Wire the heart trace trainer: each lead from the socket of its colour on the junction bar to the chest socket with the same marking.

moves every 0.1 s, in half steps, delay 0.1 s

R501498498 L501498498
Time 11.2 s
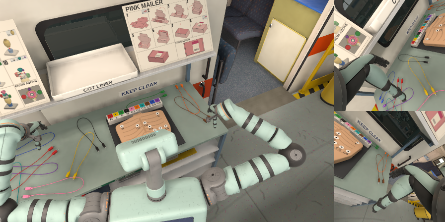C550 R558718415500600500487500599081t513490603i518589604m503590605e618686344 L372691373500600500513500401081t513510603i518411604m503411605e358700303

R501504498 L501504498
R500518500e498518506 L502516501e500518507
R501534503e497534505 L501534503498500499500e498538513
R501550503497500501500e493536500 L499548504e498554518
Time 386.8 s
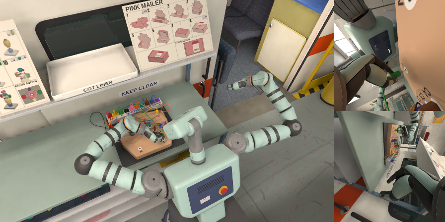C550 R598732485473567569406498465016t512519605i512559605m505536562e660731406 L495754414574552544449501586003t514472604i514452604m506462552e412721356

L499506497
L499506497
L499508497
L499508497
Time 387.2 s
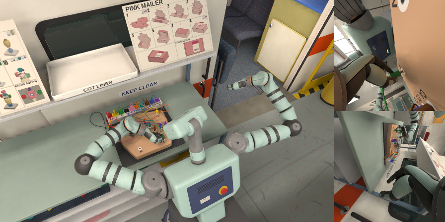C550 R598732485473567569406498465016t512519605i512559605m505536562e660731406 L495756414574552544449500586003t513472604i514452604m506462552e412721356

Lt502487496i501511496
Lt503485495i501514495
Lt504482493i502516493
Lt505480492i504519491
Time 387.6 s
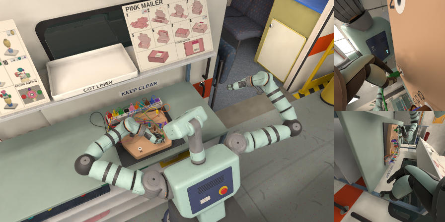C550 R598732485473567569406498465016t512519605i512559605m505536562e660731406 L495757414574552544449500586003t512471604i513451604m506462552e412722356

Lt505474488i505525487
Lt507465480i508532479
L498500499t507465479i508533478
Lt507464478i508534477
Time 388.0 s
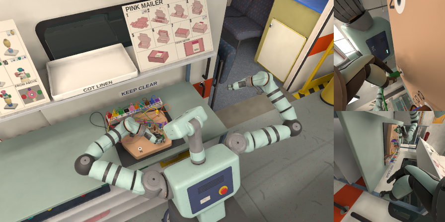C550 R598732485473567569406498465016t512519605i512559605m505536562e660731406 L495757414574552544449500586001t512471604i513452604m506462552e412722356

L498502499
L498504499
L499506502
L498508503
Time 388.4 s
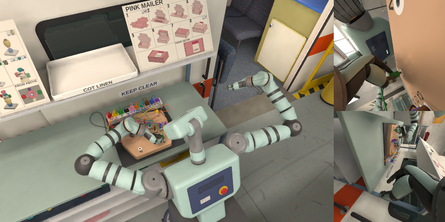C550 R599731485473567569406498465016t512519605i512559605m505536562e660731406 L494757414574552544449500586001t512470603i513451604m506462552e411722356

L498510503
L498512503
L497514505
Lt510466480
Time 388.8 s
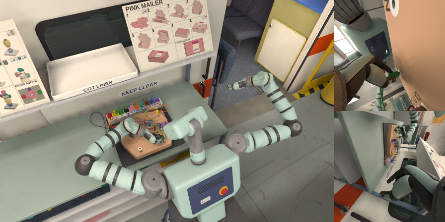C550 R599731485473567569406498465016t512519605i512559605m505536562e660731406 L494758414574551544449500586000t510469603i513451605m506462552e411723356

L499510504t508466479
hold
hold
hold
